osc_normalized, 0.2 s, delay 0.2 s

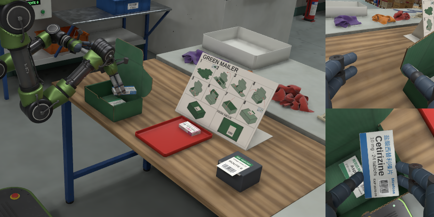R 538 -213 912, 35 -16 -92, -41 -91 1, 48, tips 0 -32 145, 12 32 147, -12 32 146. L 622 95 962, 82 -47 -31, -50 -87 0, 70, tips 0 44 145, 12 -43 146, -12 -43 146. Base. Camera -492 -1660 1748, 59 66 -46, 77 -64 7

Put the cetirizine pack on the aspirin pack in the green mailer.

[-0.002, 0.056, -0.211, -0.001, -0.001, 0.083, 0.48, 0.000, 0.000, 0.000, 0.000, 0.000, 0.000, 0.000, 0.000, 0.000, 0.000, 0.002, 0.000, 0.000, 0.000, 0.000, -0.11, 0.000, 0.000, 0.000, 0.000, 0.000, 0.000, 0.000, 0.000, 0.000, 0.000, 0.000, 0.000]
